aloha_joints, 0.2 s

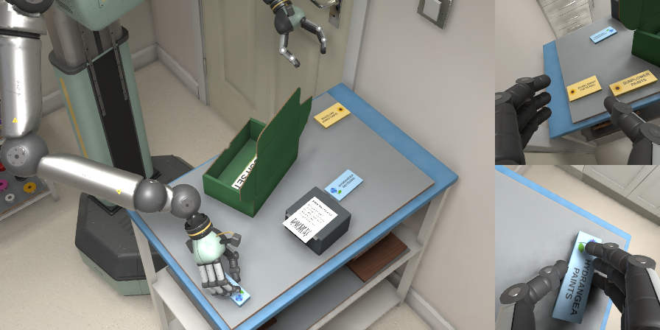R joints 26 37 -46 84 -20 -49 137, 663 -259 815, 63 -5 -78, 27 -92 27, 29, tips 0 -20 144, 23 18 145, 0 26 147, -23 23 146. L joints -41 16 37 128 -48 -13 99, 401 365 947, 83 -23 -50, -45 -82 -36, 66, tips 0 43 145, 23 -41 147, 0 -41 147, -23 -41 147. Torso joints 827. Base. Camera 1158 -767 2137, -41 47 -78, 76 65 0
[-0.709, 0.274, 0.652, 2.236, -0.840, -0.234, 1.721, 0.52, 0.000, 0.043, 0.145, 0.023, -0.041, 0.147, 0.000, -0.041, 0.147, -0.023, -0.041, 0.147, 0.461, 0.640, -0.805, 1.470, -0.341, -0.850, 2.393, 0.23, 0.000, -0.020, 0.144, 0.023, 0.018, 0.145, 0.000, 0.026, 0.147, -0.023, 0.023, 0.146, 0.827, 0.000, 0.000, 0.000]

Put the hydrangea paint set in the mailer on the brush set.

[-0.709, 0.274, 0.652, 2.237, -0.840, -0.235, 1.721, 0.53, 0.000, 0.042, 0.145, 0.023, -0.041, 0.147, 0.000, -0.041, 0.147, -0.023, -0.041, 0.147, 0.462, 0.639, -0.804, 1.465, -0.343, -0.845, 2.393, 0.11, 0.000, -0.010, 0.141, 0.023, 0.016, 0.145, 0.000, 0.015, 0.144, -0.023, 0.015, 0.144, 0.826, 0.000, 0.000, 0.000]
